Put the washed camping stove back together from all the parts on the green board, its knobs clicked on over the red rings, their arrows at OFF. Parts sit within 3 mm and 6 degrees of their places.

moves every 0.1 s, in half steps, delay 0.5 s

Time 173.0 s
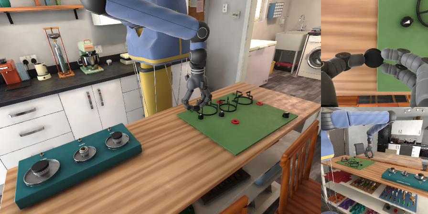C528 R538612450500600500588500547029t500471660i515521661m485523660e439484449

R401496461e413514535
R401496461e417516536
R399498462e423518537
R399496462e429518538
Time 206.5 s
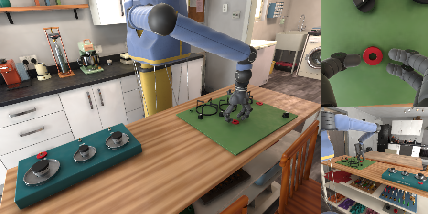C528 R600642463500600500592500539048t500464658i515534660m485534660e503508451

R499514502t500506500i500495500m500495500
Ri500495500m500495500
R501502503i500495500m500495500
Rt500503500i500495500m500495500
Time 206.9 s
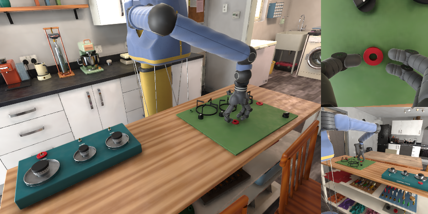C528 R599643463500600500592500539043t500466658i515532660m485532660e502508451

Rt500498500i500499500m500499500
Rt500500499i500499499m500498499
Rt500502498i500498498
Rt500504499i500497499m500497499
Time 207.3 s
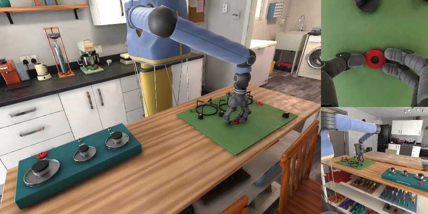C528 R599645463500600500592500539032t500472659i515526660m485526660e502510451

hold
Rm500496499
R501496503t500504499i500496499
R501492503t500505499m500495498
R501478503
R499460502t500506498i500494499m500495498e496476498
R493438501e487458494
R482420501t500507497i500494498m500494498
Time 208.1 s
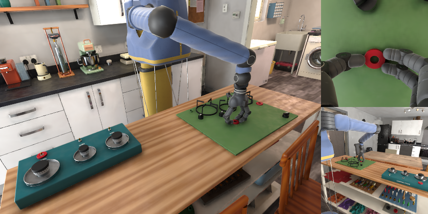C528 R599645463500600500592500539030t500472658i515524660m485524661e503510451

R460412495
R440416492499500502500
R420432487
R410448485e411464487
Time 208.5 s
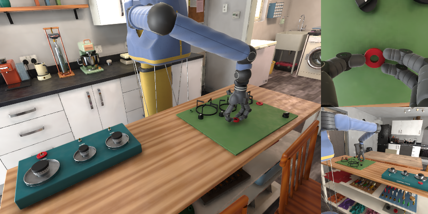C528 R599640463500600500592500539029t500472659i515524661m485524660e502508451

R402464483e401470489
R398474483
R395484484
R395490484
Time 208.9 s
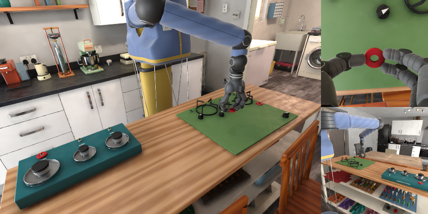C528 R589622461500600499592500539029t500472659i515524661m485523661e491496449

R396494482e402498503
R396496482e402492507
R396496482499500502500
R395498484
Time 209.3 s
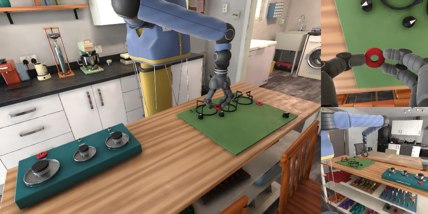C528 R565615456500600499592500539029t500472659i515524661m485523661e464490446

R393498483
R393498483e396504524
R396498482
R398496483
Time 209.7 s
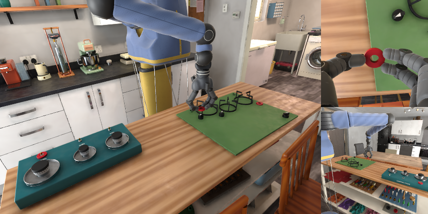C528 R545615452500600499592500539029t500472659i515524661m485523661e448488447

R396496482
R393498483e402510540
R395498484499500502500e405510544
R396496482e405514548
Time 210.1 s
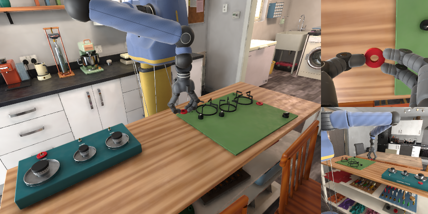C528 R522615448500600499592500539029t500472659i515524661m485523661e424489451

R396498482e410518551
R396496482
R395498484
R395498484
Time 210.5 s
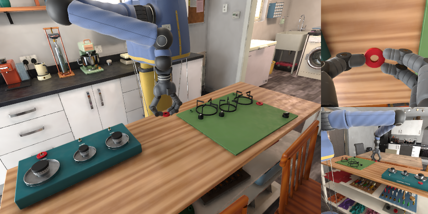C528 R499615443500600499592501539029t500472659i515524661m485523661e402491459

R395498484
R396496482
R396496482
R396496482
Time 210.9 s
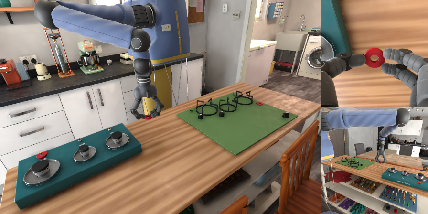C528 R476615439500600498592501539029t500472659i515524661m485523661e382495470

R396498482
R395498484498500504500
R396500482
R396502482
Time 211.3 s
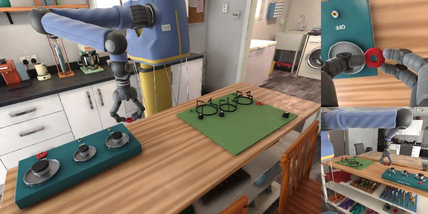C528 R453615434500600498592501539029t500472659i515524661m485523661e364501484

R398504483497500501500
R397508485e467526553
R399514484e473524545
R406522483e479518535
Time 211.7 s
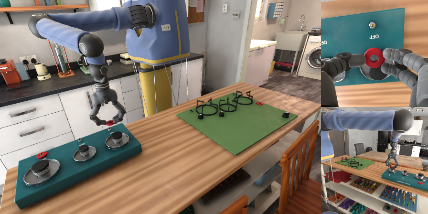C528 R430615430499600498592502539029t500472659i515524661m485523661e352506498

R428532489e490508517
R454538494e497506507
R480532500e502498496
R496522500
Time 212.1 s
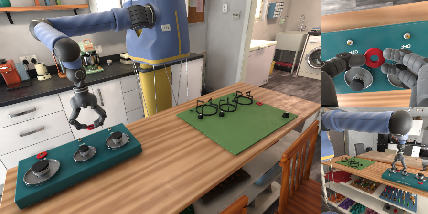C528 R408617426499600497592502539029t500472659i515524661m485523661e343511509

hold
R501500503
hold
hold
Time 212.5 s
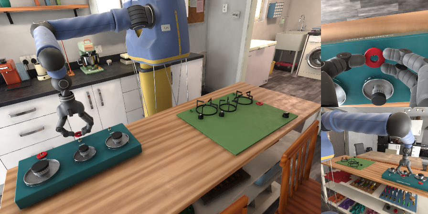C528 R394625423499600498592502539029t500472659i515524661m485523661e340514515

hold
Ri500493497
R503494504
hold
